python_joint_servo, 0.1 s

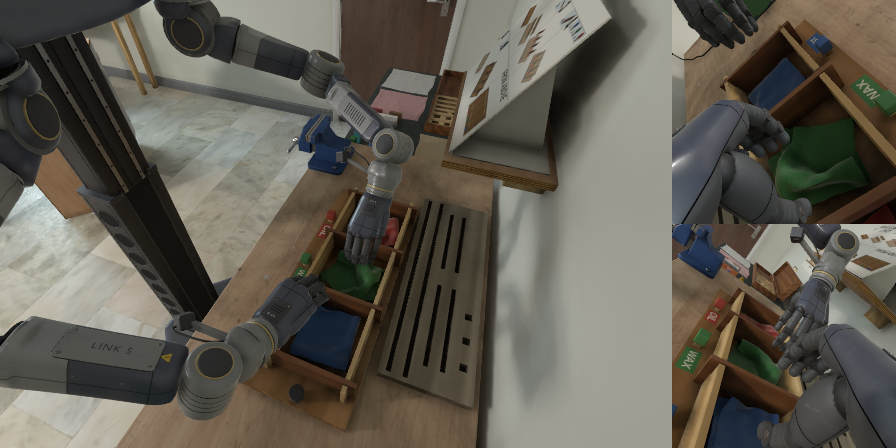R joints 61 73 -108 74 -32 56 82, 487 -172 158, 8 43 -90, 16 88 44, 56, tips 15 11 124, 21 82 126, 4 83 125, -12 83 122, -28 85 109. L joints 23 68 -85 57 103 -66 -70, 541 39 120, 0 2 -100, 9 100 2, 58, tips 15 -10 124, 21 -84 125, 4 -84 125, -13 -84 122, -27 -85 109. Torso joints 741. Base. Camera 654 -435 720, -23 64 -74, 94 35 1
right.servo_j([1.063, 1.273, -1.878, 1.298, -0.552, 0.976, 1.426])
right.gripper.move(0.056)
right.move_thumb(0.015, 0.011, 0.124)
right.move_index(0.021, 0.082, 0.126)
right.move_middle(0.004, 0.083, 0.125)
right.move_ring(-0.012, 0.083, 0.122)
right.move_little(-0.028, 0.085, 0.109)
left.servo_j([0.393, 1.184, -1.491, 0.993, 1.794, -1.146, -1.221])
left.gripper.move(0.058)
left.move_thumb(0.015, -0.010, 0.124)
left.move_index(0.021, -0.084, 0.125)
left.move_middle(0.004, -0.084, 0.125)
left.move_ring(-0.013, -0.084, 0.122)
left.move_little(-0.027, -0.085, 0.109)
torso.move(0.741)
base.move(0.000, 0.000, 0.000)

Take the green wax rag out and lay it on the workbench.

right.move_index(0.021, 0.082, 0.125)
right.move_little(-0.028, 0.086, 0.109)
left.servo_j([0.339, 1.183, -1.476, 0.918, 1.808, -1.184, -1.309])
left.gripper.move(0.050)
left.move_thumb(0.015, -0.015, 0.124)
left.move_index(0.021, -0.081, 0.125)
left.move_middle(0.004, -0.083, 0.125)
